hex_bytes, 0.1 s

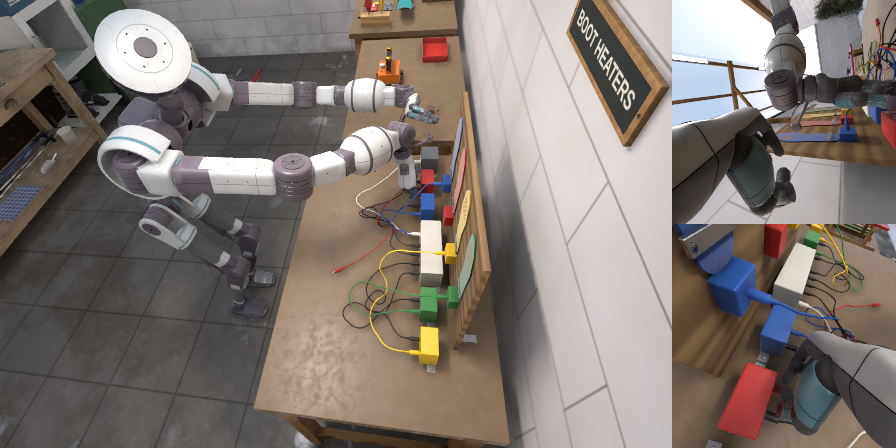R 191 1079 1019, 28 90 34, -22 40 -89, 0, tips 23 45 133, 27 73 136, 9 55 79. L 275 875 1156, 72 7 -69, 54 57 62, 11, tips 24 -36 133, 26 -80 135, 9 -54 93. Base. Camera 1127, -9 78 62, 99 11 0

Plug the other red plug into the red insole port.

7DD82B72081A7E67A3EF68017E08007FA81880280080082087278979D800800800E7D800800800800800800800800800800800800
